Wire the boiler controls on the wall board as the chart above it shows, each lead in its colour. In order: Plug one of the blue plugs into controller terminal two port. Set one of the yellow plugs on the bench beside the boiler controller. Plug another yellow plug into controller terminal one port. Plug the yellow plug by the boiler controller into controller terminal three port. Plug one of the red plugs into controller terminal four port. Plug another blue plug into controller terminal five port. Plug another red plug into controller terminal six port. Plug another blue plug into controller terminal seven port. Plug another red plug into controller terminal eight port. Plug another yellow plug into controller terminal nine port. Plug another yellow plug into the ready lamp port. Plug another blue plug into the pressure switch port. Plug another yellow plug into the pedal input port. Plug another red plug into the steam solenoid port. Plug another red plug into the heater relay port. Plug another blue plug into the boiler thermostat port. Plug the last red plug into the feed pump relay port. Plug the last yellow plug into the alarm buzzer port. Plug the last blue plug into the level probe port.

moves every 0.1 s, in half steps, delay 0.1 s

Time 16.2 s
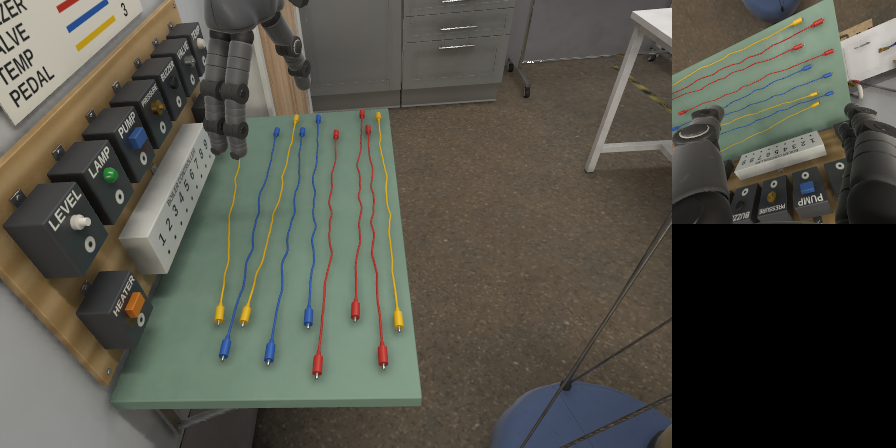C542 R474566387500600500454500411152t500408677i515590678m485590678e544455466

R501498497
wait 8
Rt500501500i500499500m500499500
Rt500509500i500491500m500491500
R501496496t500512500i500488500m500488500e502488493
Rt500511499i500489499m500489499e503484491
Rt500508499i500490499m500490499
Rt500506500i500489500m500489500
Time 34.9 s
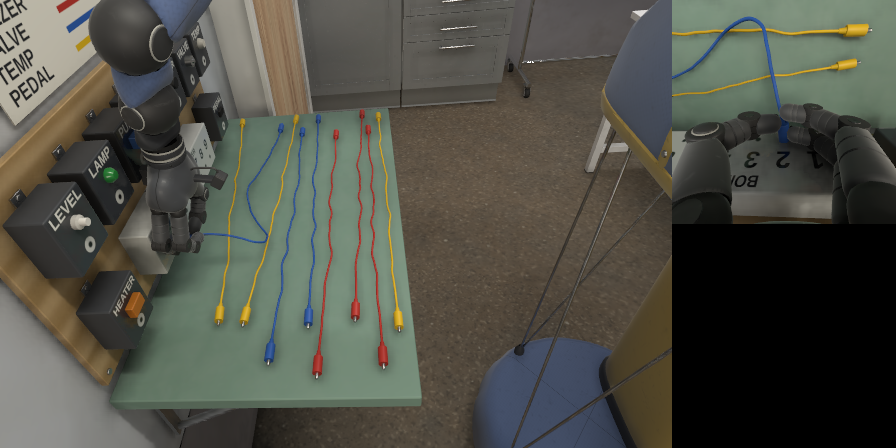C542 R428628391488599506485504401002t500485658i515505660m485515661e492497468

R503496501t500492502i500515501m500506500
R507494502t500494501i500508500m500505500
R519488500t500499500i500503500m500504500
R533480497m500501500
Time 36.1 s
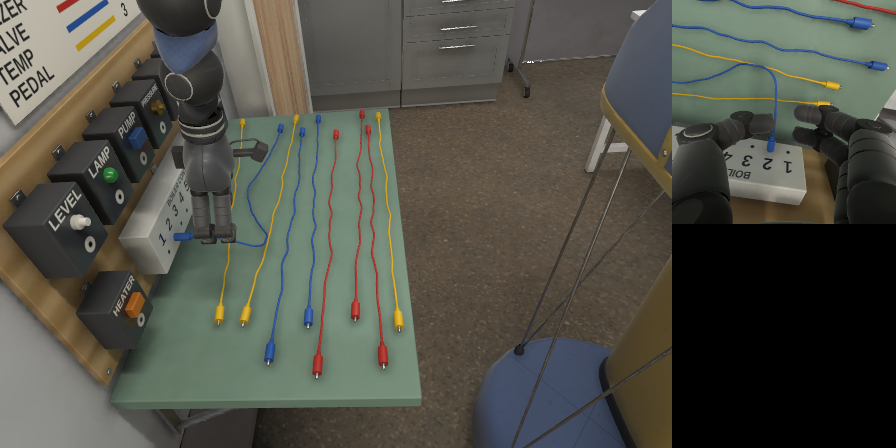C542 R445618387488599503512505401021t500477658i515521660m485522660e495487474

R508498478500460500500e499492492
R508500478500460500500
R508502478502460499500
R508504478500460500500t500495500i500505500m500504500
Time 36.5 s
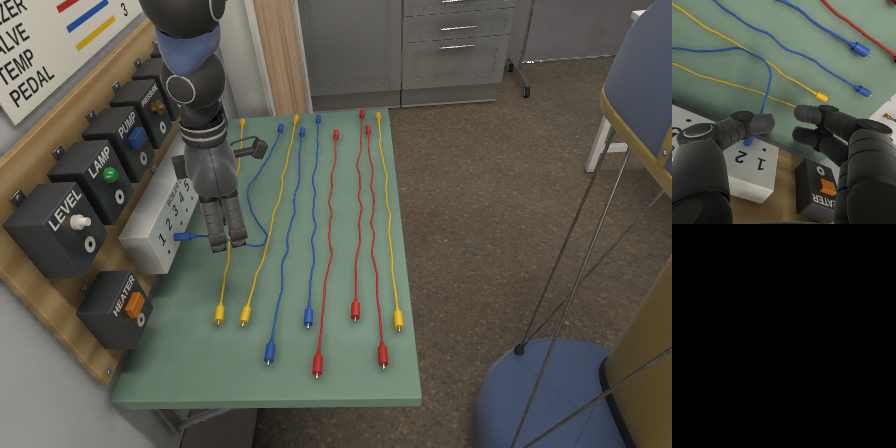C542 R446618383488599500540505409021t500477658i515521660m485522660e495485472

R508508478501460502500
R508510480501460502500
R509512478500460500500t500499500e497498484
R508514480500462500500e497500484
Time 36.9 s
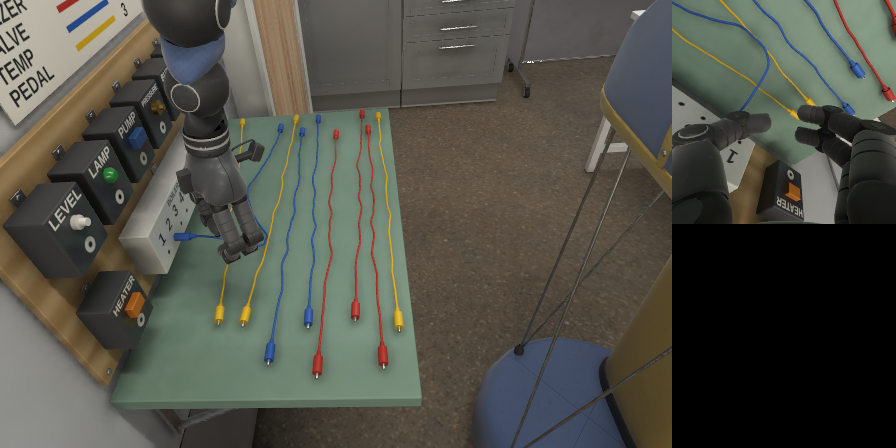C542 R447620378488599497565506425030t500473659i515525660m485525660e495484470

R508516478501462502500
R508518478501460502500
R508520478500460500500
R506522479500460500500
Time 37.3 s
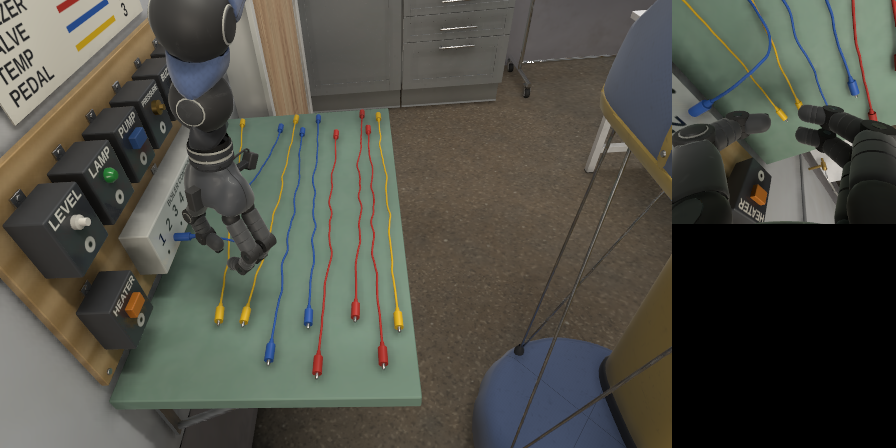C542 R449624374489599494584506447030t500473658i515526660m485525660e494484466

R506522479501460502500
R508524478501460502500
R508530480501462502500e492514477
R508538480500466500500e492516475
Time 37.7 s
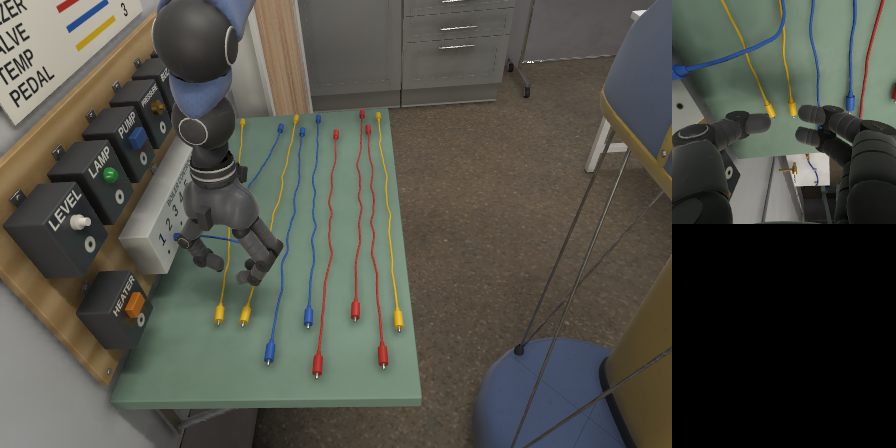C542 R450630370491599492596507474030t500473659i515526660m485525660e493486462

R506544487500478500500
R502544493
R500526500501498502500
hold
